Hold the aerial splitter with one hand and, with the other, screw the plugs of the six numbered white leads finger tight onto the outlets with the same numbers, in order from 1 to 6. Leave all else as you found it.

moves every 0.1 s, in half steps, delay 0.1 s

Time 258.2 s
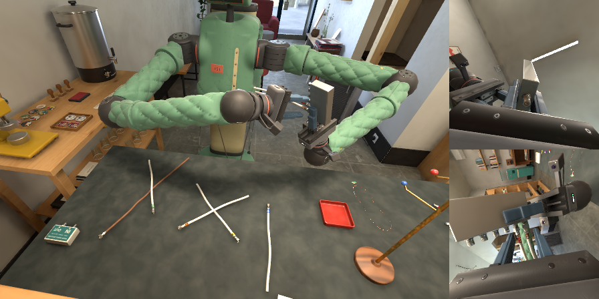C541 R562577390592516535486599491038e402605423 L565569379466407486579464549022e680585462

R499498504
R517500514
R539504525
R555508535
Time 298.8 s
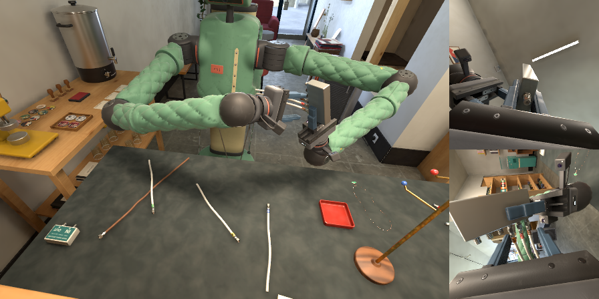C541 R560577390589516543491598482054e405607422 L565569379466407486579464549022e680585462

R556506539 L499496503
R551508536
R533512525
R506512505
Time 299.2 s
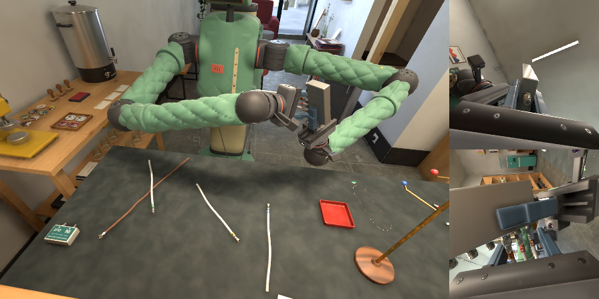C541 R571579397589516543491598482054e410607421 L565569379466407486579464549022e680584462

R472502486
R452492473 L497494503
R439486467
R442486468
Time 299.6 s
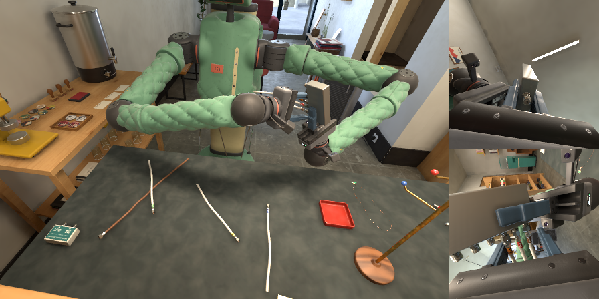C541 R565579393589517543491598481055e408608421 L565570379465407486578463550022e680584462

R460484481
R488484495
R522490516
R546500532 L499494503
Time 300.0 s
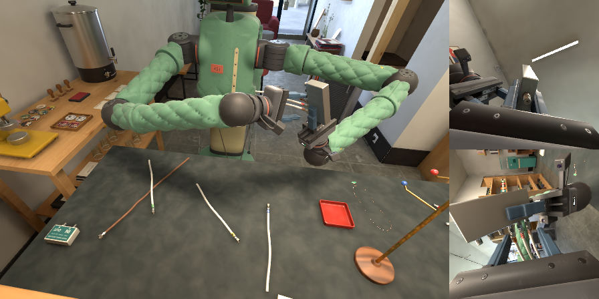C541 R560577390589516543491598482054e404607422 L565569379466407486579464549022e680584462

R556506539
R551508536
R531510524 L497496503
R504512507
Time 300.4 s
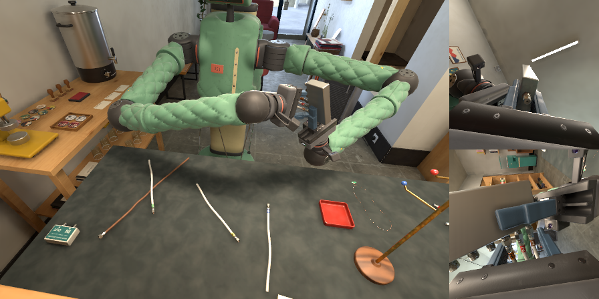C541 R571579396589516543491598482054e410607421 L566569379466407486579464549022e680584462

R475502487
R452492473
R439486465
R442484468
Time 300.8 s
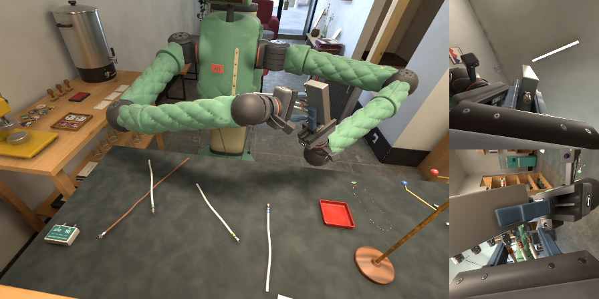C541 R565579393589517543491598482055e408608421 L565570379466407486579463550022e680584462

R465476484499506498500
R489470497499512498500
R502472506495514504500
R504480505491514511500
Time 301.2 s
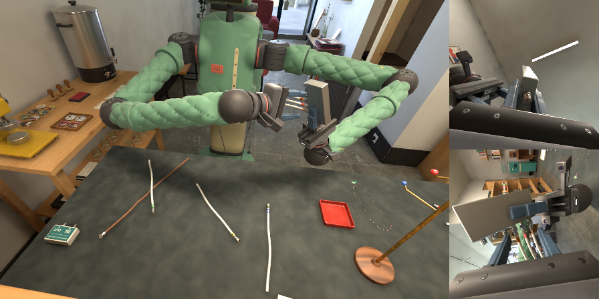C541 R560575390591516538490598482054e403606423 L565569380466407486579464549022e680584462

R503486501488516514500
R503490501488516514500
R502490499488514514500
R503490501488514514500
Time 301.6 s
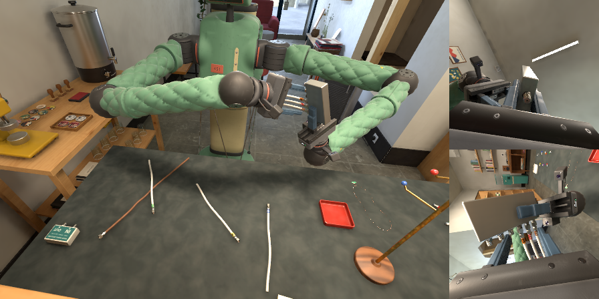C541 R561573390592528526478595476054e398594423 L565569380466407486579464549022e680585462

R503492501488514514500
R503492501486514515500
R503494501481512521500
R502496499479512526500
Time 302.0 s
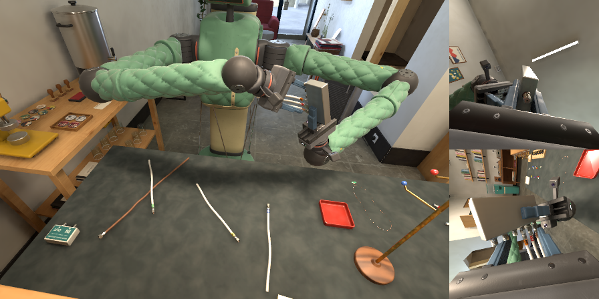C541 R562572389591539514466589470054e396579423 L565569380466407486579464549022e680585462

R500496500485510517500
hold
hold
hold
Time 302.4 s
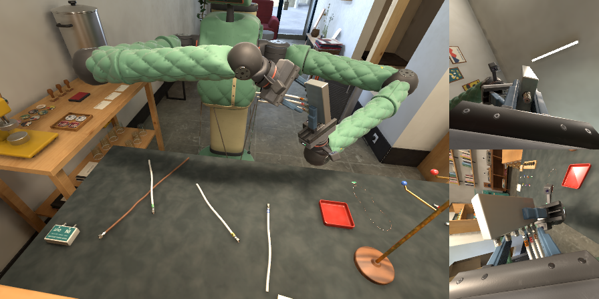C541 R562572389587549506456582464054e396564425 L566569380466407486579464549022e680585462

hold
hold
R499496504
hold
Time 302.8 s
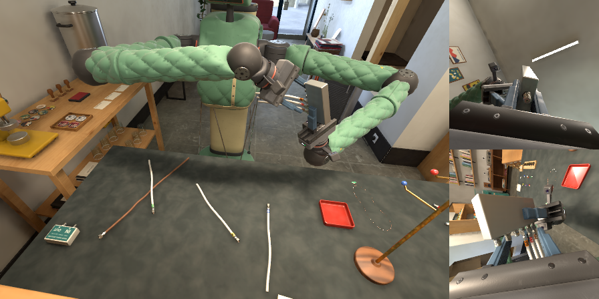C541 R562572389587549506456582464054e395564425 L565569380466407486579464549022e680585462

R499498503499500503467
R499500503487504511500
R499502504477508520500
R498500507475508527500
